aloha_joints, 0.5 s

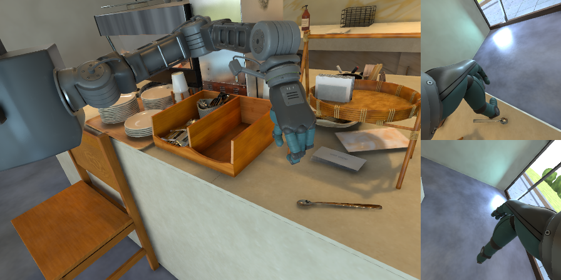R joints 123 12 -102 93 -94 78 -98, 526 67 1180, 0 0 -100, 100 0 0, 96, tips 15 -12 123, 21 106 124, 4 106 125, -13 107 122. L joints 54 107 -51 101 110 -59 -16, 432 574 1095, -5 1 -100, -98 20 5, 25, tips 16 -17 108, 17 -70 108, 6 -44 74, -10 -40 66. Torso joints 345. Base. Camera 796 328 1396, -84 23 -50, 34 93 -14
[0.934, 1.871, -0.884, 1.768, 1.914, -1.031, -0.275, 0.26, 0.016, -0.017, 0.108, 0.017, -0.070, 0.108, 0.006, -0.044, 0.074, -0.010, -0.040, 0.066, 2.152, 0.201, -1.776, 1.624, -1.648, 1.356, -1.704, 1.00, 0.015, -0.012, 0.123, 0.021, 0.106, 0.124, 0.004, 0.106, 0.125, -0.013, 0.107, 0.122, 0.345, 0.000, 0.000, 0.000]

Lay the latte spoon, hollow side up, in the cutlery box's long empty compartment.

[0.900, 1.652, -0.933, 1.338, 2.000, -1.146, -0.778, 0.17, 0.017, -0.025, 0.107, 0.017, -0.066, 0.108, 0.006, -0.044, 0.075, -0.010, -0.040, 0.067, 2.152, 0.201, -1.776, 1.623, -1.647, 1.357, -1.705, 1.00, 0.015, -0.012, 0.123, 0.021, 0.106, 0.124, 0.004, 0.106, 0.125, -0.013, 0.107, 0.122, 0.345, 0.000, 0.000, 0.000]
